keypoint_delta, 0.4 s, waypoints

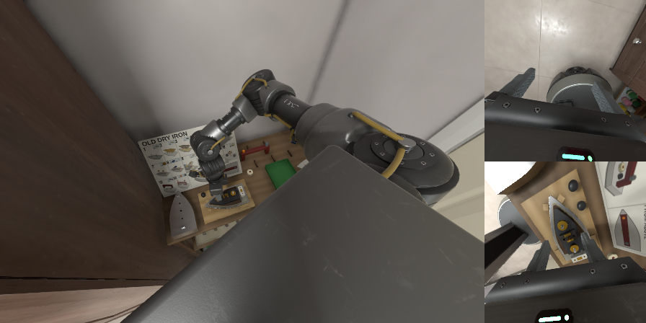R -103 684 323, 0 100 1, -13 -1 99, 60. L -278 1039 -444, 0 100 0, -32 0 95, 110. Base. Head -40 55. Camera 1609, 0 82 57, 100 0 0

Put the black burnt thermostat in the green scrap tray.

R523521507517499504482500496 L500500500 B500500500
